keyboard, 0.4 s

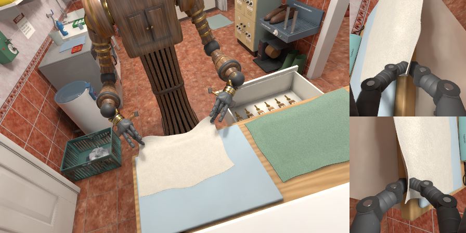R -330 715 548, 63 54 -55, 14 -78 -61, 0, tips 0 -6 146, 23 96 135, 0 7 147, -23 96 135. L 22 716 627, -63 40 -66, -14 78 61, 0, tips 0 7 146, 23 -91 139, 0 -5 147, -23 -91 139. Camera 934, -17 71 68, 97 23 0

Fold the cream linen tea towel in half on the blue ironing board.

R> r1 w3 index 0 -7 4 ring 0 -3 2 L> r1 w2 index 0 3 2 ring 0 3 2
